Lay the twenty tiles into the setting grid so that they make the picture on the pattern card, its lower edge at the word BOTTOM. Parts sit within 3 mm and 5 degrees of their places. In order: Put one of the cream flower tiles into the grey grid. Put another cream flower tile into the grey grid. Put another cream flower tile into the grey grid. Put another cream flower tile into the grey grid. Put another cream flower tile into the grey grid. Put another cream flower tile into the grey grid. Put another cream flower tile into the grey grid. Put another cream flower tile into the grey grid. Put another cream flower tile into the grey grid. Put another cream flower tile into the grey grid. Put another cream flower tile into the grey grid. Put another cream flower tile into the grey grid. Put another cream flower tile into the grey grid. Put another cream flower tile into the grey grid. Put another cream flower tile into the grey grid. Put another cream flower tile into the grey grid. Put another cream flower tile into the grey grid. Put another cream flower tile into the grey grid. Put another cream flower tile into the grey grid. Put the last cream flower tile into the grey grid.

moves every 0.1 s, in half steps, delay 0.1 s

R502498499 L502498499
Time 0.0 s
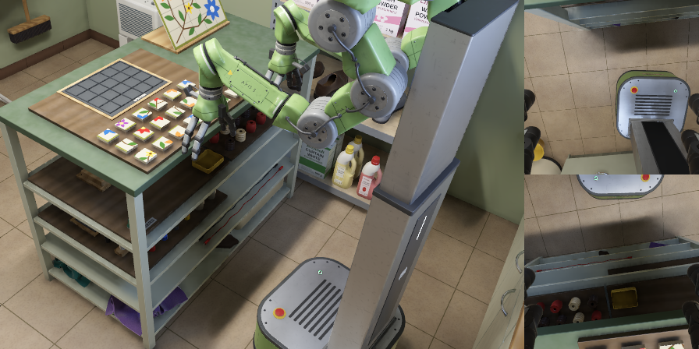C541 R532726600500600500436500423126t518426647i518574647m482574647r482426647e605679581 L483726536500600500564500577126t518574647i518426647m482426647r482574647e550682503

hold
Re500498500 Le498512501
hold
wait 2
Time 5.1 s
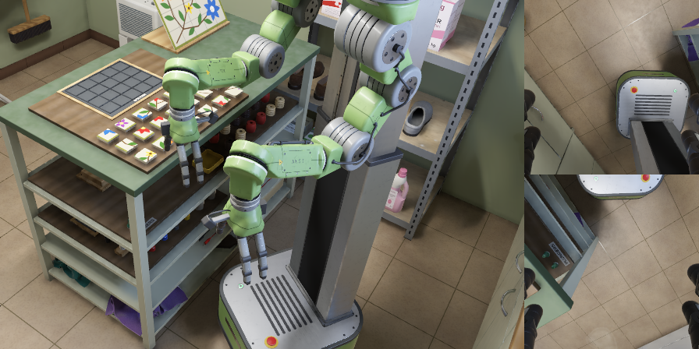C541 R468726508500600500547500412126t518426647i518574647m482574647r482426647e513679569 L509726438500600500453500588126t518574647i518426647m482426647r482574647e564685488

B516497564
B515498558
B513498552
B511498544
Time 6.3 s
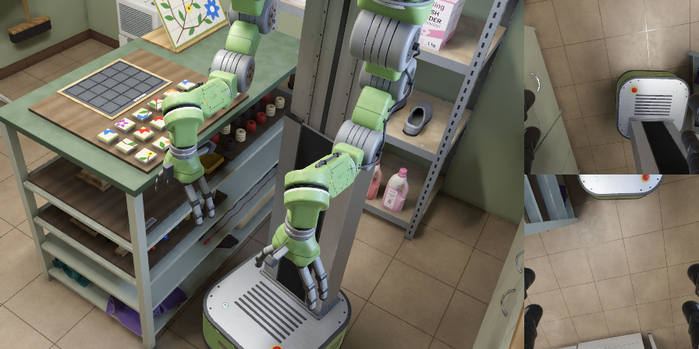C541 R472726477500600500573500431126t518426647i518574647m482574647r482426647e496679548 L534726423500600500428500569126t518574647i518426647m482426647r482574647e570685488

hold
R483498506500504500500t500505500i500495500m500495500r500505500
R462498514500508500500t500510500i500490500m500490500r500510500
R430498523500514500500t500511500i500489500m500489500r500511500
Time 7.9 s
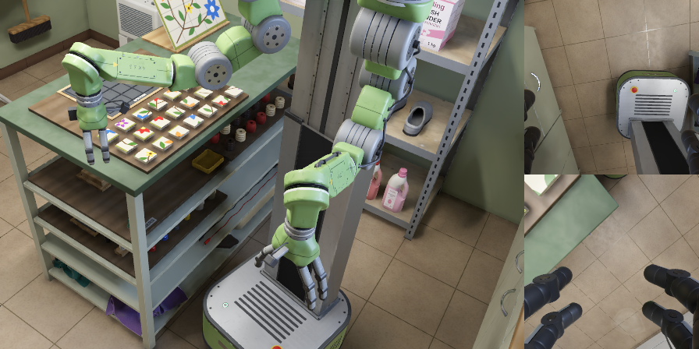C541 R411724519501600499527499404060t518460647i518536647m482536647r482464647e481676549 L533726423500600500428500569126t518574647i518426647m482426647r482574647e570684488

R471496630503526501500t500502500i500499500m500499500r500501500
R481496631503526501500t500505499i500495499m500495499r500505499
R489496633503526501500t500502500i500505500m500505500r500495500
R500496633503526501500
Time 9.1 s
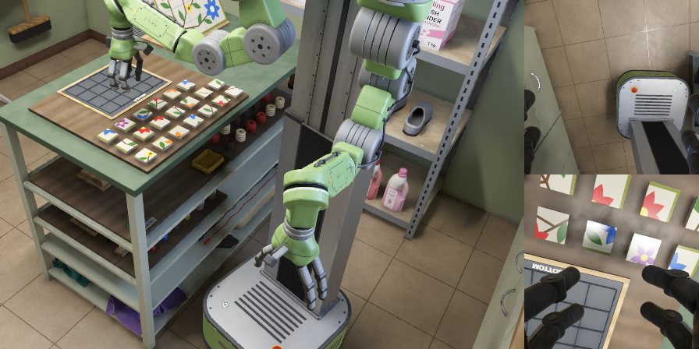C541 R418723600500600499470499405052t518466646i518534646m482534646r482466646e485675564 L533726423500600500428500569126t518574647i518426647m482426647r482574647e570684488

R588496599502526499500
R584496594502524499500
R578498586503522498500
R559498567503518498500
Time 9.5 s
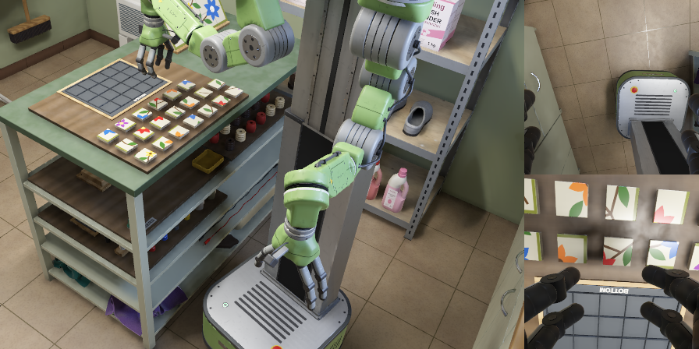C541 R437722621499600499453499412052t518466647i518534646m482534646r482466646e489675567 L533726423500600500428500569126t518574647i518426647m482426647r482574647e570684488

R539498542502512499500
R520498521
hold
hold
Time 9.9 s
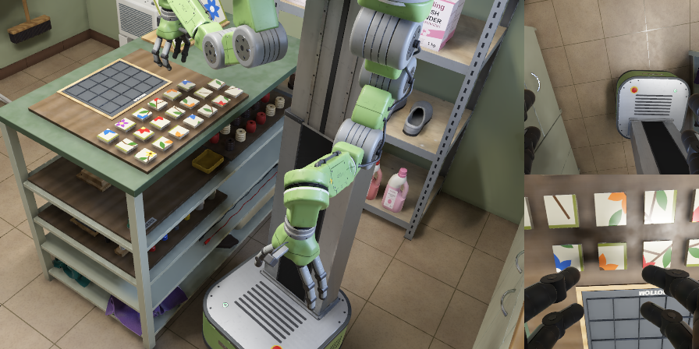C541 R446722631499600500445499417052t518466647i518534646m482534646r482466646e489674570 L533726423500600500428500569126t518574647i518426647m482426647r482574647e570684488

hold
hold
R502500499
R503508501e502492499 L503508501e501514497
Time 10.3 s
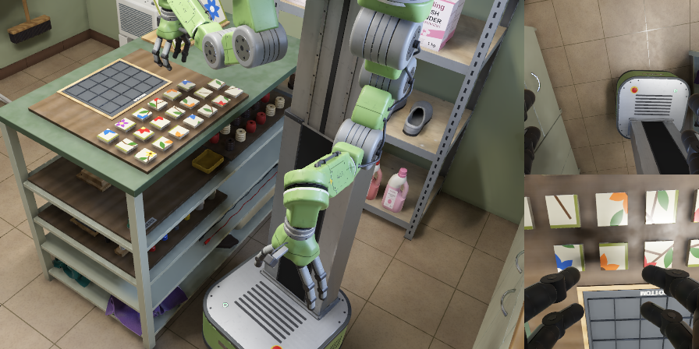C541 R446722631500600500445500417052t518466647i518534646m482534646r482466646e489675570 L533726423500600500428500569126t518574647i518426647m482426647r482574647e570684488

R503524501e502502499 L503524501e500524500
R502528499e500518500 L502530499e500526500
R501526497e500526500 L502528499e500524500
R500522500e500524500 L500524500e500524500
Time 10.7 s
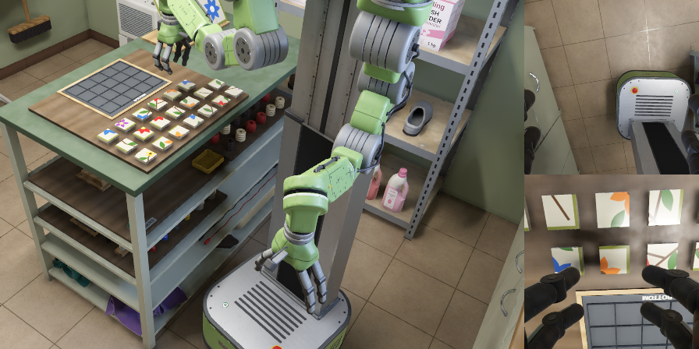C541 R446726631500600500445500417052t518466647i518534646m482534646r482466646e490676569 L534730423500600500428500569126t518574647i518426647m482426647r482574647e570688488

R500522500e498524501 L500522500e500524500
R502522499e498524501 L500522500e500524500
R502524499e500524500 L503524501e500524500
R503524501e499524503 L503524501e500524500
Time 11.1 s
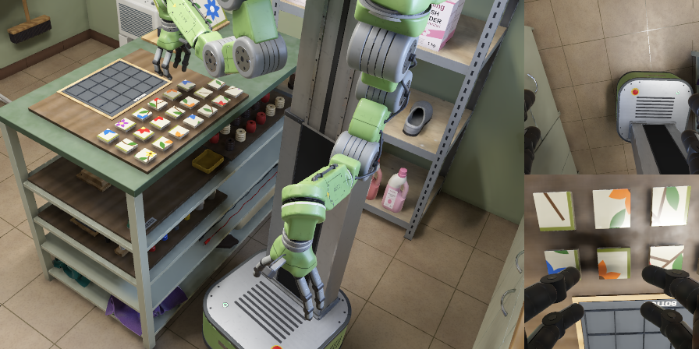C541 R446731631500600500445500417052t518466647i518534646m482534646r482466646e490681569 L533736423500600500428500569126t518574647i518426647m482426647r482574647e570693488

R503522501e499524503 L502524499e500524500
R500522500e499522503 L500522500e499524498
R500524500e498524501 L500524500e500524500
R502524499e498524501 L502524499e500524500
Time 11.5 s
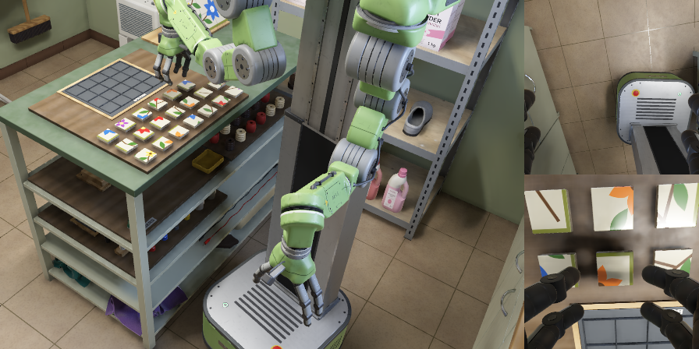C541 R446736631500600500445500417052t518466647i518534646m482534646r482466646e490686569 L533741423500600500428500569126t518574647i518426647m482426647r482574647e570699488

R502522499e500522500 L502522499e500522500
R502520499e498520501 L502520499e500520500
R502520499e499520503 L501520502e500520500
R503516501e499520503 L501518502e500520500
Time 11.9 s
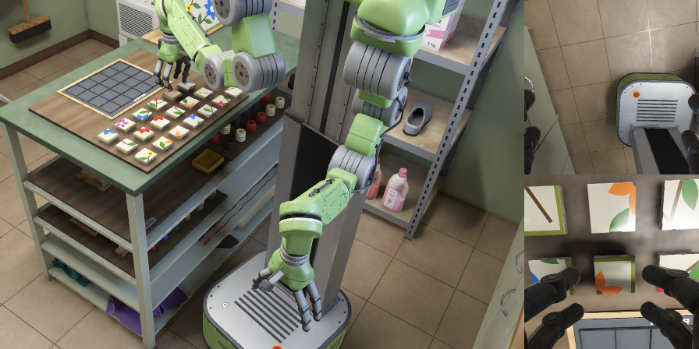C541 R446741631500600500445500416052t518466647i518534646m482534646r482466646e490691569 L533746423500600500428500569126t518574647i518426647m482426647r482574647e570704488

Re499516503 Le501516497
R500500500 L502502499
hold
hold
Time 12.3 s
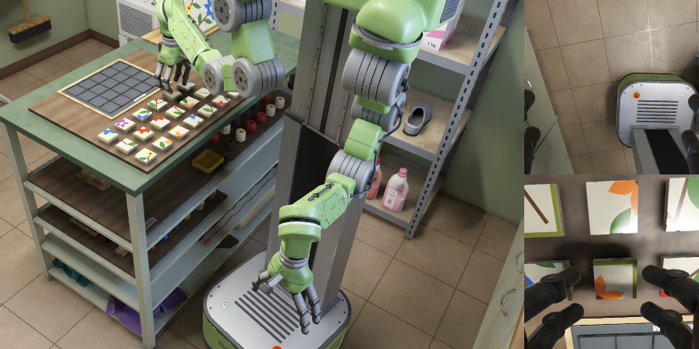C541 R446744631500600500445500416052t518466647i518534646m482534646r482466646e490694569 L533748423500600500428500569126t518574647i518426647m482426647r482574647e570707488

hold
R499516498500498500500
R497530495499496498500
R498534497
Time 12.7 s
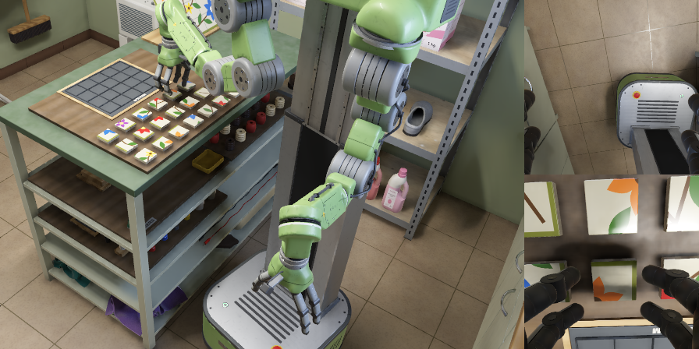C541 R445746630500600500446500416052t518466647i518534646m482534646r482466646e490695569 L534748423500600500428500569126t518574647i518426647m482426647r482574647e570707488

R499530498
R500522500
R503512501t500503500i500498500m500498500r500502500
R503506501t500505500i500495500m500495500r500505500
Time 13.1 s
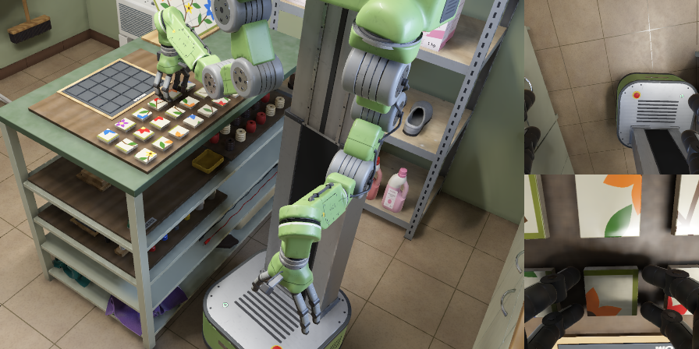C541 R445752630501600500447500415052t518466647i518534646m482534646r482466646e490698569 L533748423500600500428500569126t518574647i518426647m482426647r482574647e570707488

Rt500505500
Rt500505500i500496500m500496500r500504500
Rt500499500i500501500m500501500r500501500
Rt500506499i500491499m500492499r500508499
Rt500512497i500482496m500482496r500517496
R502496499t500517495i500475493m500475493r500523493
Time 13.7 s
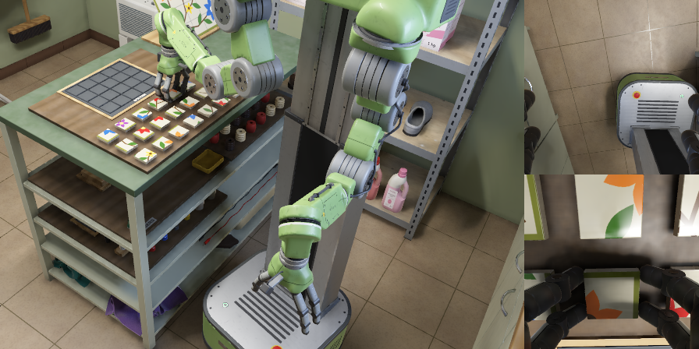C541 R445752630501600500446500416044t518470647i518531646m482531646r482470646e490698569 L533748423500600500428500569126t518574647i518426647m482426647r482574647e570707488

R502482499i500477493m500477493r500523493
R497468499501502502500
R483464499500510500500
R463468497500524500500
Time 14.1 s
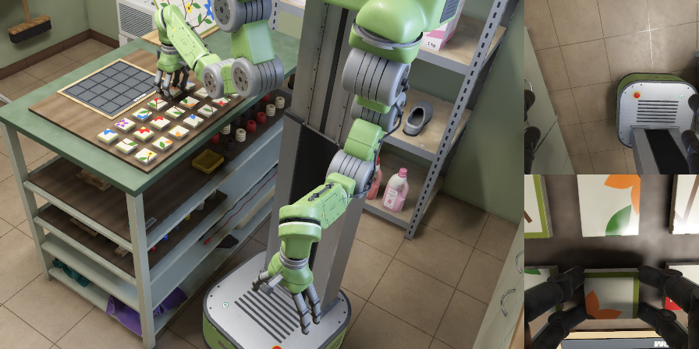C541 R445749630500600500446500416041t518472646i518529646m482529646r482471646e490697569 L533748423500600500428500569126t518574647i518426647m482426647r482574647e570707488

R428482497500544500500
R400494497500560500500
R380500495500570500500
R373500495500576500500
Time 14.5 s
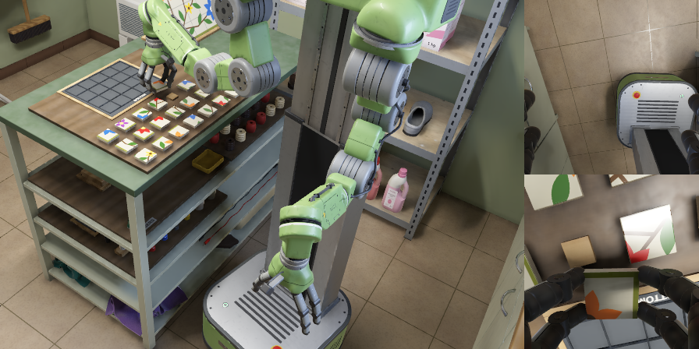C541 R430745629501600500423501436041t518472646i518529646m482529646r482471646e482696575 L534748423500600500428500569126t518574647i518426647m482426647r482574647e570707488

R370498494499578503500
R372496493500576504500
R372496493502576503500
R374496492502578503500
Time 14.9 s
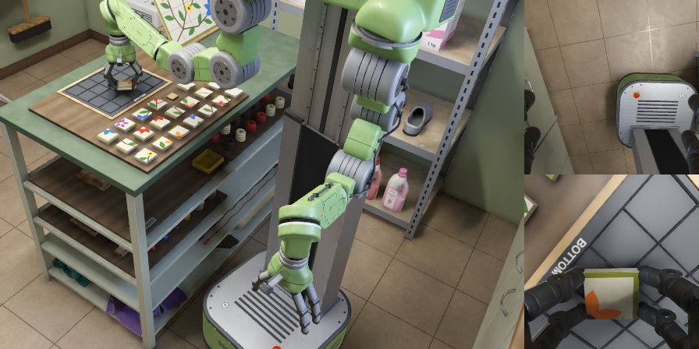C541 R403745628502600499401502487041t518472646i518529646m482529646r482471646e463695583 L533748423500600500428500569126t518574647i518426647m482426647r482574647e570707488

R379496493502574503500
R387498495502568503500
R416506497500552504500
R447512497500534504500
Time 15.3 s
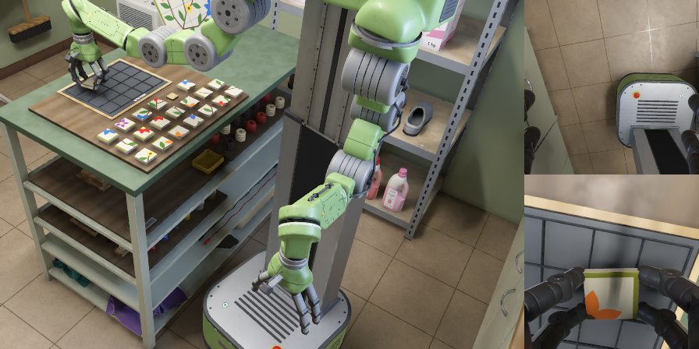C541 R376745627502600499409502540041t518472646i518529646m482529646r482471646e442685589 L533748423500600500428500569126t518574647i518426647m482426647r482574647e570707488

R477510497500516504500
R496500500
hold
hold
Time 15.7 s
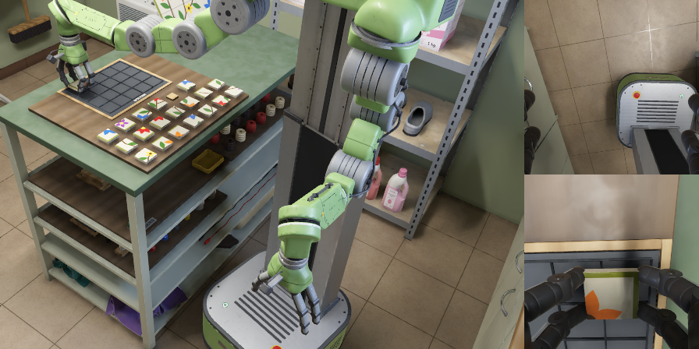C541 R369747626501600499416501554041t518472646i518529646m482529646r482471646e436681590 L533748423500600500428500569126t518574647i518426647m482426647r482574647e570707488

R503500501501500502500
hold
R503506501e498514501
R503518501501500502500e498518501
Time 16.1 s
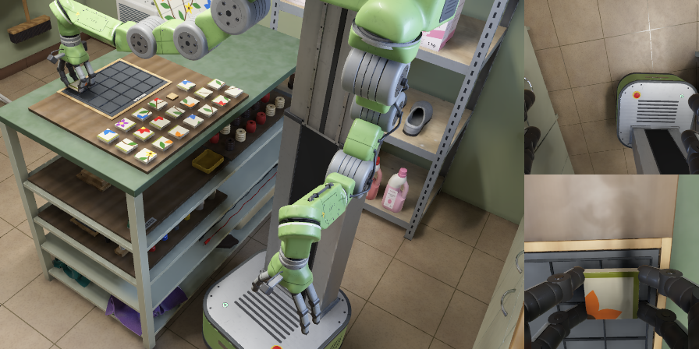C541 R369747627500600499416500554041t518472646i518529646m482529646r482471646e437681590 L533748423500600500428500569126t518574647i518426647m482426647r482574647e570707488

R504522500e498512501
R503512501
R504504500503500501500t500508498i500488497m500488497r500512497
R504496500504500502500t500499500i500499500m500499500r500501500
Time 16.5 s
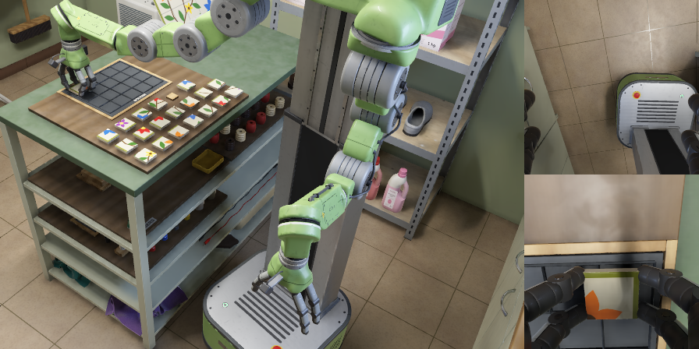C541 R369751627500600500416500554041t518472646i518529646m482529646r482471646e437684590 L533748423500600500428500569126t518574647i518426647m482426647r482574647e570708487

R503492498505500509500i500501500m500501500r500499500
R503492498508500514500t500499500i500501500m500501500r500499500
R501492502509500515500t500499500i500502500m500502500r500498500
R492492507507500512500t500498500i500502500m500502500r500498500
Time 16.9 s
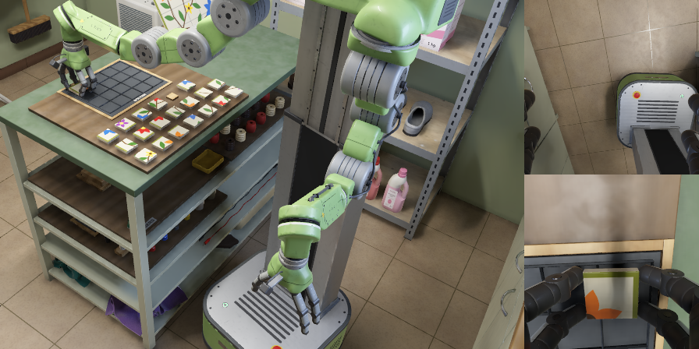C541 R369751627494600504416493554045t518469647i518531647m482531647r482469647e441689588 L533748423500600500428500569126t518574647i518426647m482426647r482574647e570708487

R486494511504500507500t500497500i500503500m500503500r500497500
R484498512i500502500m500502500r500498500
R487498510
hold
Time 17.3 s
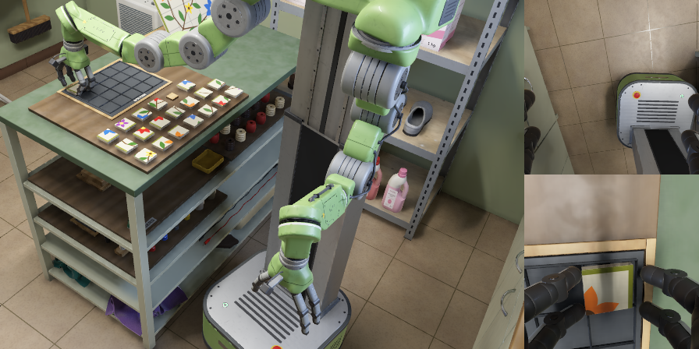C541 R365750629488599508417486554051t518467647i518533647m482533647r482467647e441690588 L533748423500600500428500569126t518574647i518426647m482426647r482574647e570708487

hold
hold
R516480492493500488500
R527462484484500477500
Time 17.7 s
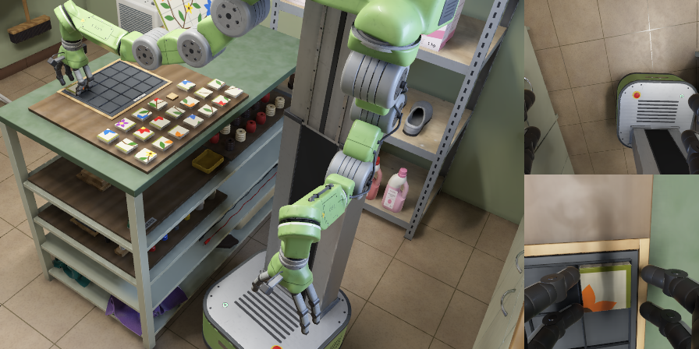C541 R365750629488599508417486554052t518466647i518533647m482533647r482466647e440689588 L533748423500600500428500569126t518574647i518426647m482426647r482574647e570708487

R534466482488500484500
R543486479496500493500
R568498466
R588498452499500498500
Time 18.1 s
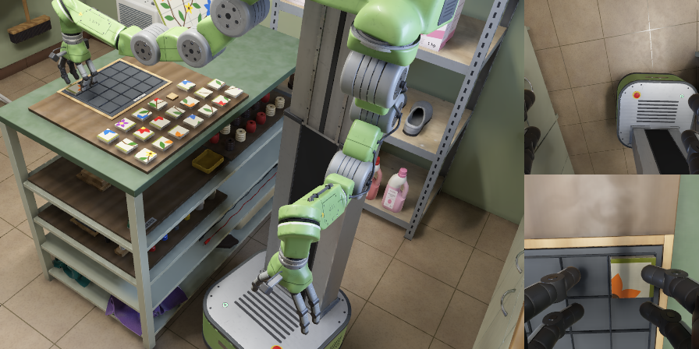C541 R372745625499600501416499554051t518466647i518534647m482533647r482466647e440687588 L533748423500600500428500569126t518574647i518426647m482426647r482574647e570708487

R604500444
R609500441
R614500441
R612500442
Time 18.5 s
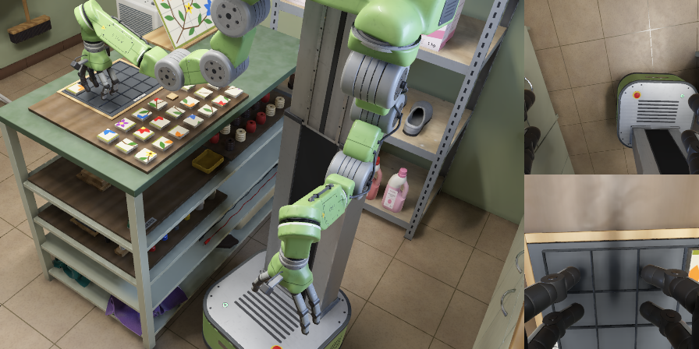C541 R392744614498600501416498554051t518466647i518534647m482533647r482466647e459701578 L533748423500600500428500569126t518574647i518426647m482426647r482574647e570708487

R611502440
R611502440
R611500440
R611500440
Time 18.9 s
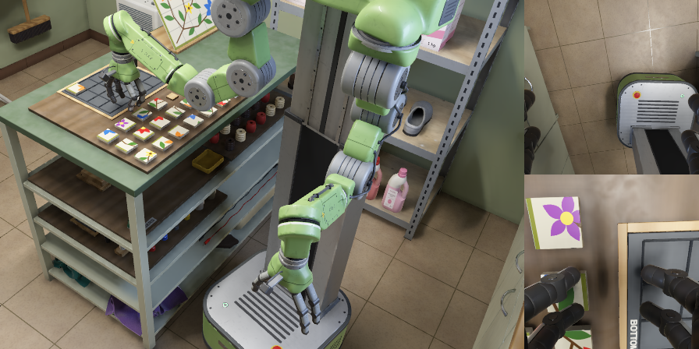C541 R415744601498600501416498554051t518466647i518534647m482533647r482466647e481707566 L533748423500600500428500569126t518574647i518426647m482426647r482574647e570708487

R612500442
R612502442
R608502442
R597502448e601470446 Le500502500
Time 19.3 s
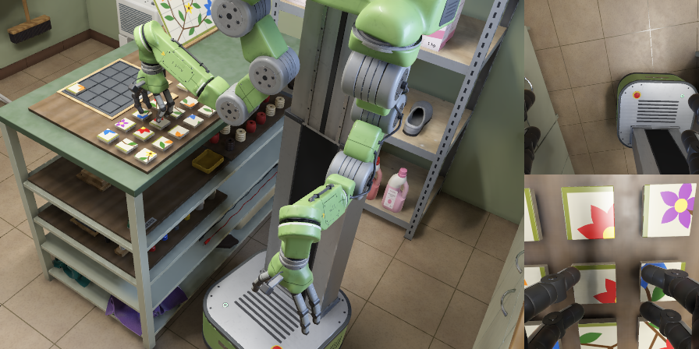C541 R439744589498600501416498554051t518466647i518534647m482533647r482466647e503708554 L534748423500600500428500569126t518574647i518426647m482426647r482574647e570708487

R574508460
R547512474
R523510488
hold
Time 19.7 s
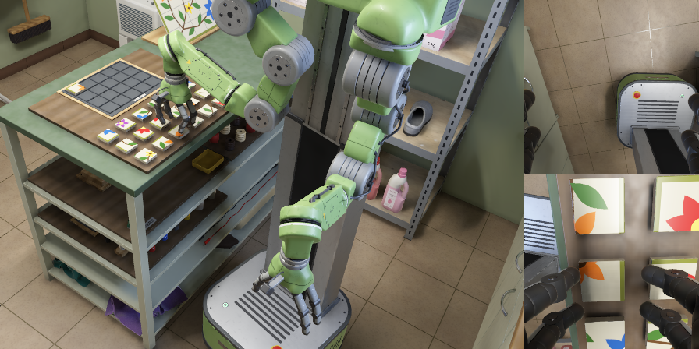C541 R455745580499600501416499554051t518466647i518534647m482533647r482466647e520704545 L534748423500600500428500569126t518574647i518426647m482426647r482574647e570708487

hold
hold
R503504498
R502510496499500498500
